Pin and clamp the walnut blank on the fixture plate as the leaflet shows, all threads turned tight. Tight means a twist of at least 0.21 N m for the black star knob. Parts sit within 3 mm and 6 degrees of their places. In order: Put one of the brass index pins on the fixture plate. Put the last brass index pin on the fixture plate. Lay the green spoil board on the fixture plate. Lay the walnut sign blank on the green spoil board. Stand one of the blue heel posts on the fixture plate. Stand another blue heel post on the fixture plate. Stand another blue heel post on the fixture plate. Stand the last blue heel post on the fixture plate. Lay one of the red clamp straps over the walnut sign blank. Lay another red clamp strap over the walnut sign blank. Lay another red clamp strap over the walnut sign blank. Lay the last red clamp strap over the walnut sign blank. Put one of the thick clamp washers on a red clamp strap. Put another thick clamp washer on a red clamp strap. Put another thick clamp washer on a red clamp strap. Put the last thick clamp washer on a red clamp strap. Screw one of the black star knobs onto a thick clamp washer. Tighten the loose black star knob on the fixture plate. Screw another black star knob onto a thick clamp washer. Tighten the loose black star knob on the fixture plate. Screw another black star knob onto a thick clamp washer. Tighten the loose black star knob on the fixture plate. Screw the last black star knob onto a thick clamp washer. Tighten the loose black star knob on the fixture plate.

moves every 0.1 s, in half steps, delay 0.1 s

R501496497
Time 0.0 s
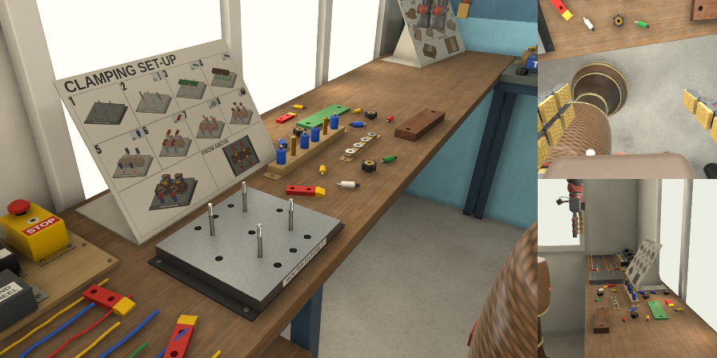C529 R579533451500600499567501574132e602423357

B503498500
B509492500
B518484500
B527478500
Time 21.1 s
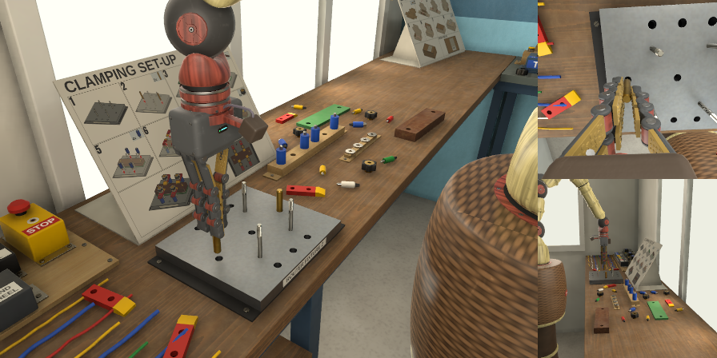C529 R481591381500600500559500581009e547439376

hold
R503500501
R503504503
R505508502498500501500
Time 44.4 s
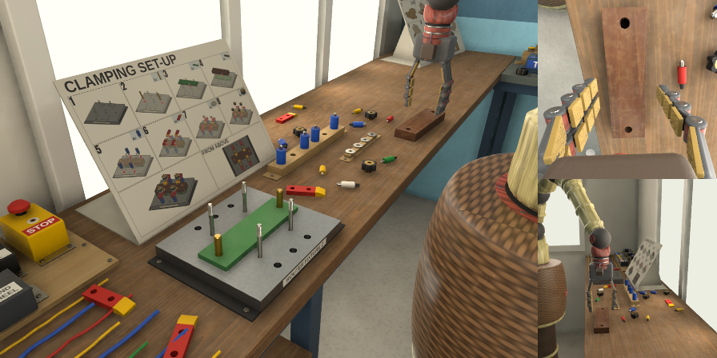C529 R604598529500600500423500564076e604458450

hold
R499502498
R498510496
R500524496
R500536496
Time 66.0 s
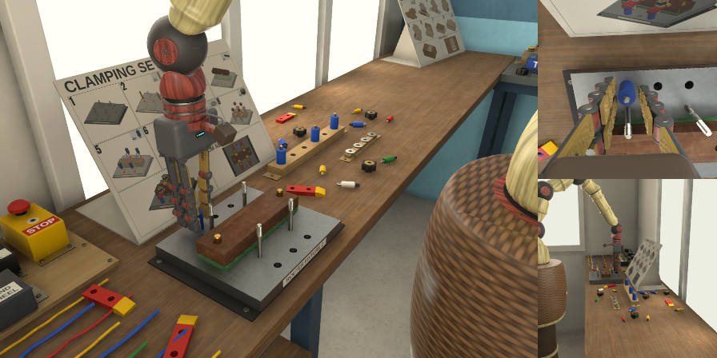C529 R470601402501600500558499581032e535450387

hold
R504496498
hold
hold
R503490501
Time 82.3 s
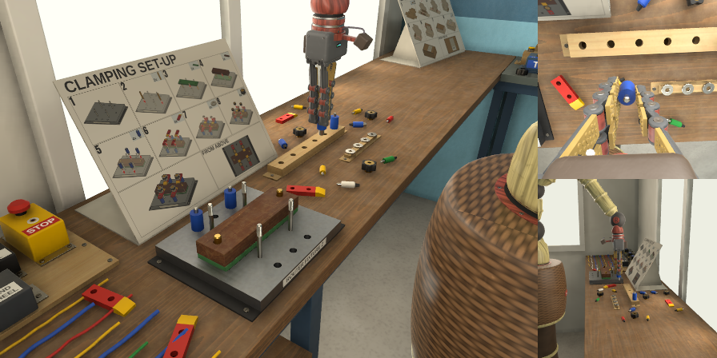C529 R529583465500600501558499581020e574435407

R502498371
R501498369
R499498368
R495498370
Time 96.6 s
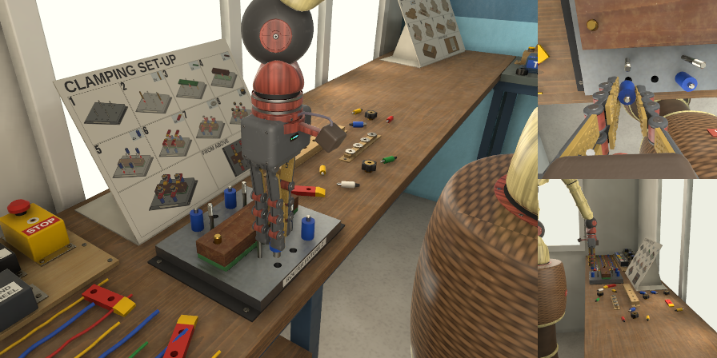C529 R503592377501600500559500581020e562435374

hold
hold
hold
hold
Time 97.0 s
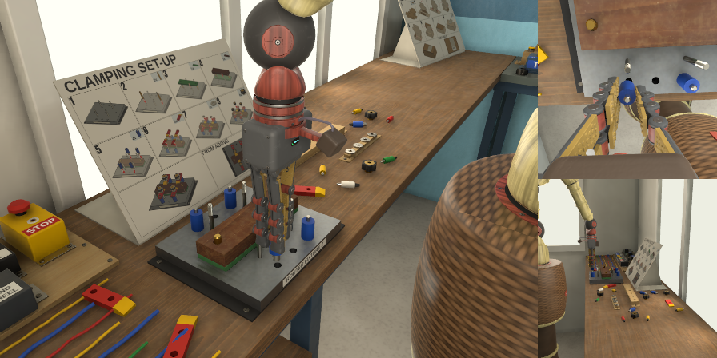C529 R503593377500600500559500581020e561436374

R505498502
R506498504
hold
hold
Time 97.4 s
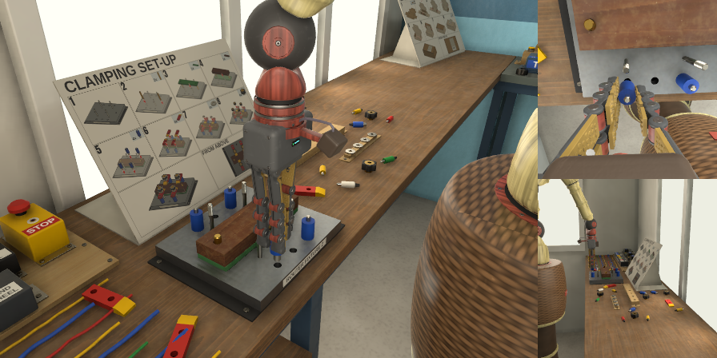C529 R504593378500600500559500581020e561436374

hold
R502498499
R504504500
R504508500
R503508501
R502506499
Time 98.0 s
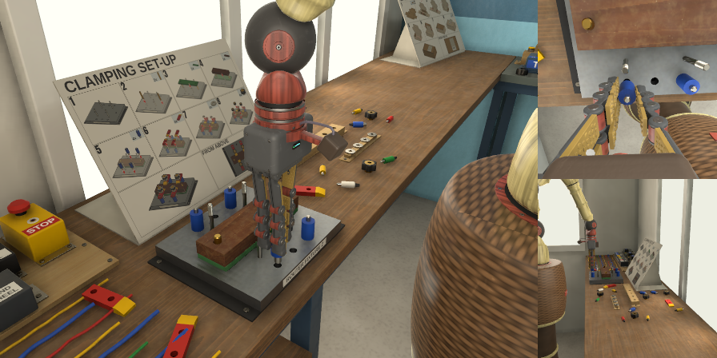C529 R504595378500600500559500581020e560437374

R502508499
R503508501
R503506501
R503506501
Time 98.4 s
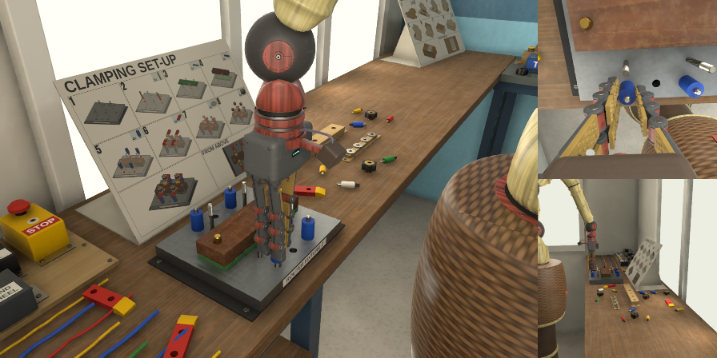C529 R504598378500600500559500581020e558438374

R502508499
R502508499
R503508501
R504506500
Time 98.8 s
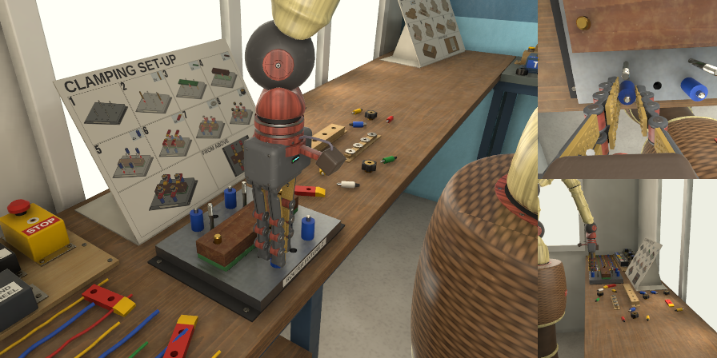C529 R504600377500600500559500581020e556439374

hold
hold
R503502501499500498512
R503500501
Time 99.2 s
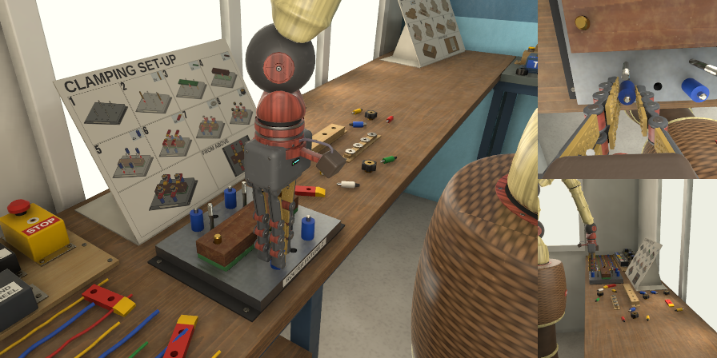C529 R504600378500600500559500581020e555440375

hold
R504500500
hold
hold
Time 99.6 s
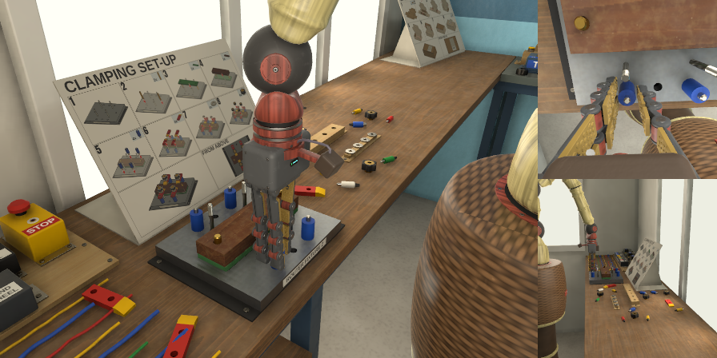C529 R504601378501600500559500581028e555440375

hold
hold
hold
R502492499
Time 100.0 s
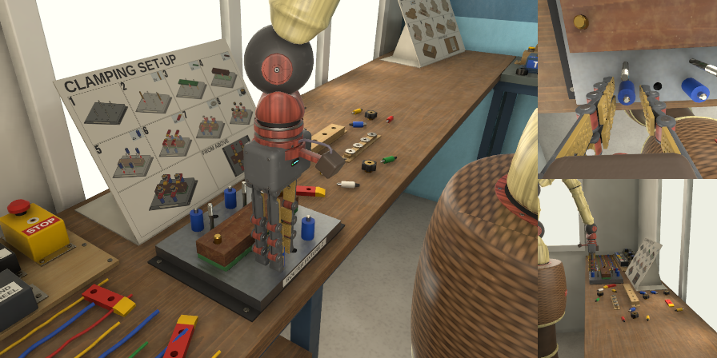C529 R504601378501600500559500581032e555440375

R502484499
R503464501
R499448498501502502508
R482438480501514502500
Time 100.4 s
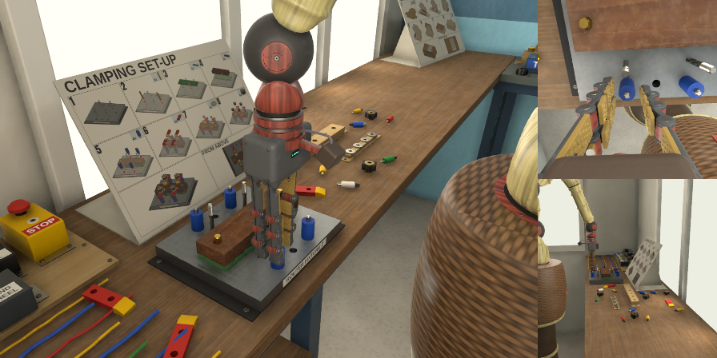C529 R504594377500600500559500581032e560436374

R464440460500530500500
R446458446499546498500
R437476439498558501500
R438490438498564501500
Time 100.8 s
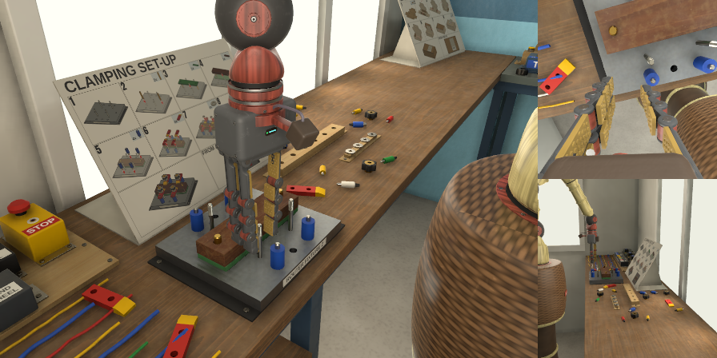C529 R493586367500600500581500559040e560435370

R441494439498566501500
R444502440498566501500
R441512439499564503500
R444532440498558501500
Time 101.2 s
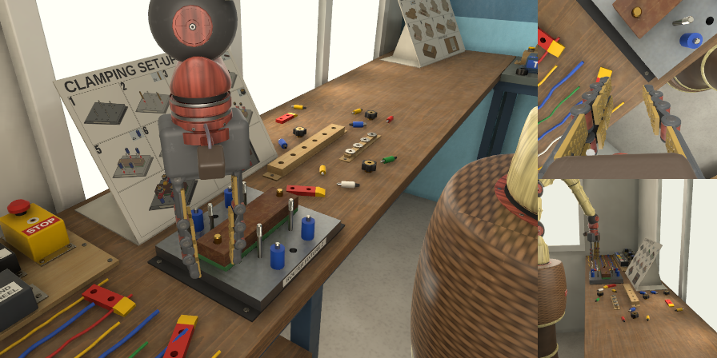C529 R482586355501600501598499520040e553438365

R446550446498548501500
R464558464499532503500
R484554481499516503500
R500534496
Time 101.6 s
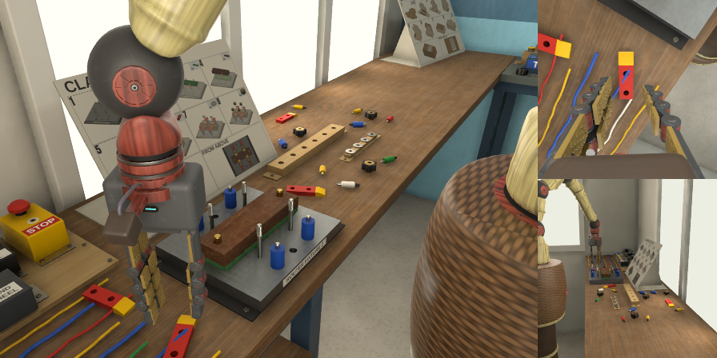C529 R472597345501600501600499490040e540446359

R503514501
R503502501499500503500
hold
hold
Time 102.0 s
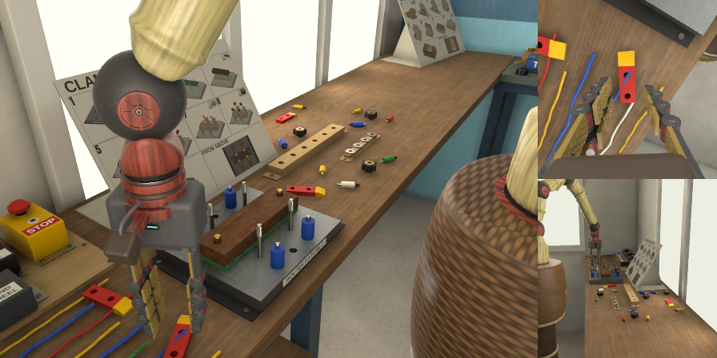C529 R472601345500600500599500489040e537449358

hold
R503500501
R503506501
R503518501
R503528501500502500500
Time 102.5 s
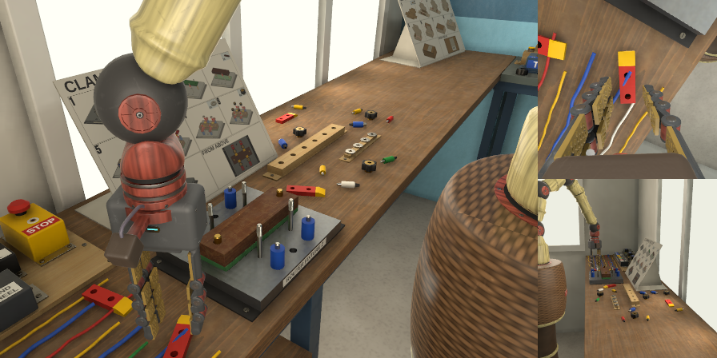C529 R472602345500600500599500489040e537450358

R503532501
R503530501
R504520500
R504506500
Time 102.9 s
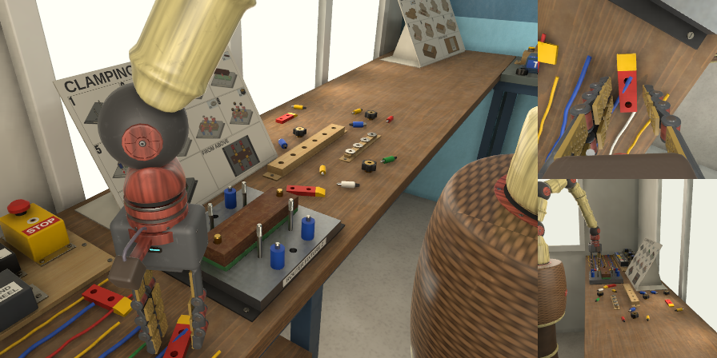C529 R472610345501600500599499488040e532455357

hold
hold
R503498501500500500472
hold
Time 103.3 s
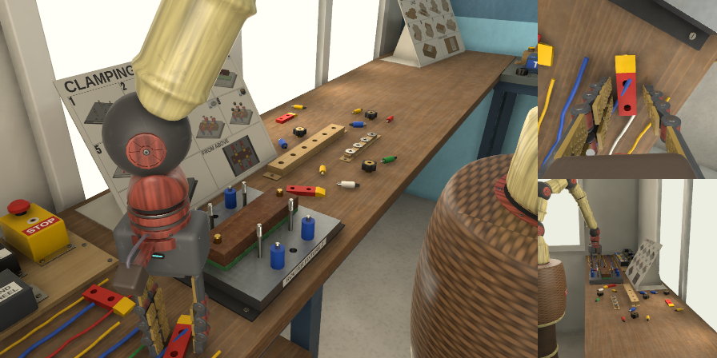C529 R472610345500600500599500488040e532455357

hold
hold
hold
hold
hold
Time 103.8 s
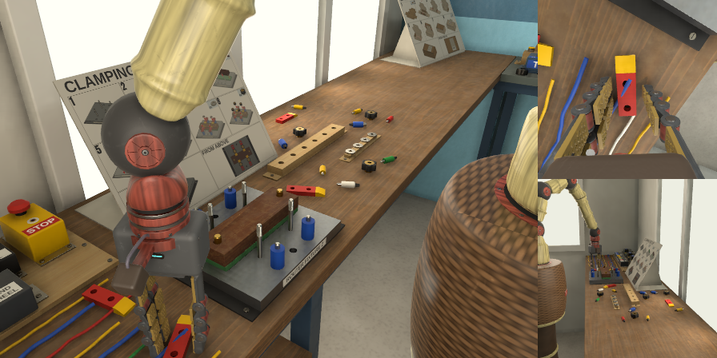C529 R472610345501600500599499488033e532455357

hold
hold
hold
hold
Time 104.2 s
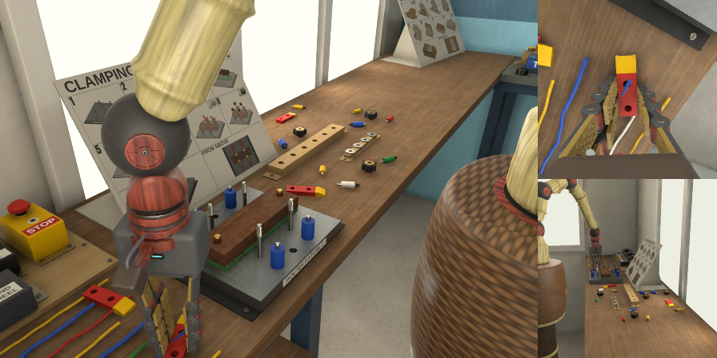C529 R472610345501600500599500488023e532455357

hold
hold
hold
R502492499
R502484499
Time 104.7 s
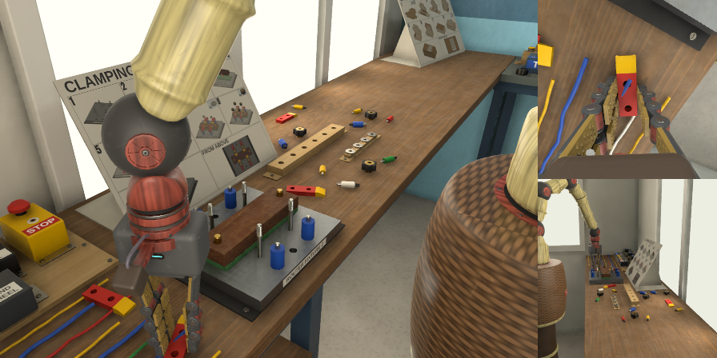C529 R472610345501600500599500488023e532455357

R503462501
R506440504498496501500
R512414512500490500500
R522400523500484500500
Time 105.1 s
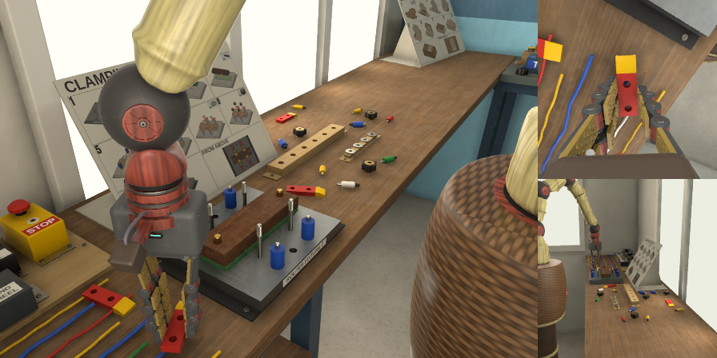C529 R472602345500600500600500490023e536451358

R537404542500468500500
R549420559502452499500
R557448566502442499500
R555472567501436497500
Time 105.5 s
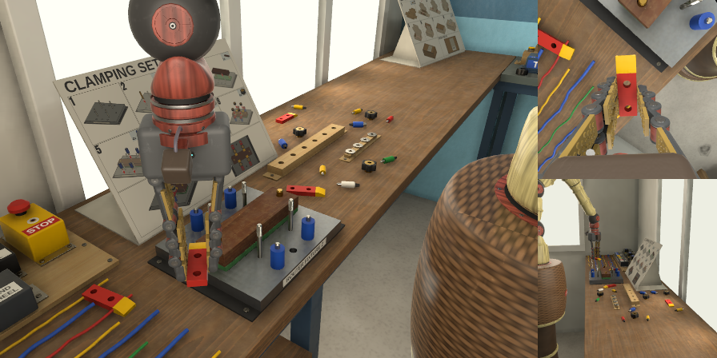C529 R480584355499600499599501517023e551439364

R554490565503434497500
R554496565504436498500
R557498566502438499500
R557500566502444499500
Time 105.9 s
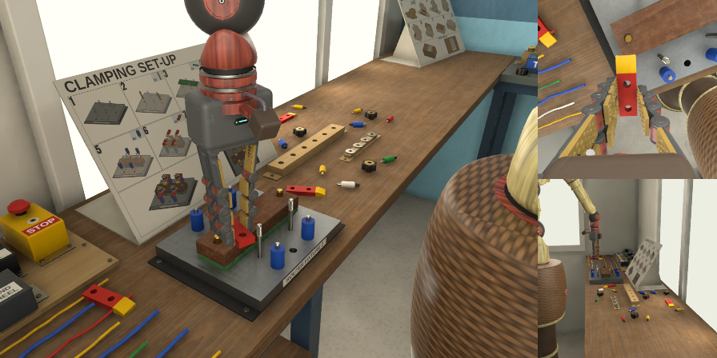C529 R491582369500600499580500560023e560434370

R548508555502456499500
R537514542502470499500
R522514523502484499500
R509508509
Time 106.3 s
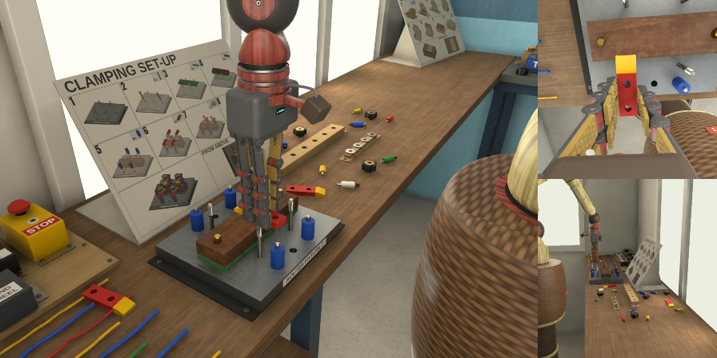C529 R499584380500600499560501580023e565433374

R503502503
hold
R504496500
hold
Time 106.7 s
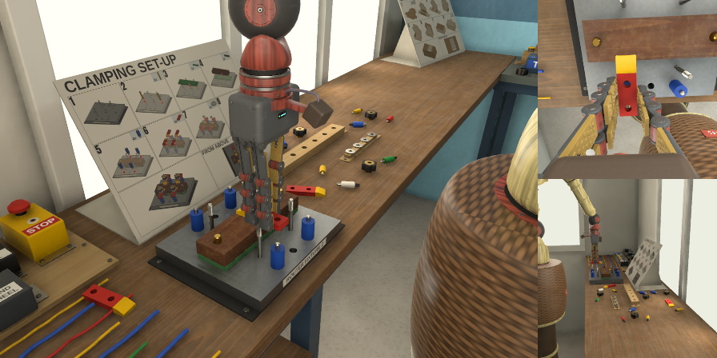C529 R499586381500600500559500581023e564433375

hold
hold
R502498499
R504502498500498500500
R504506498499498498500
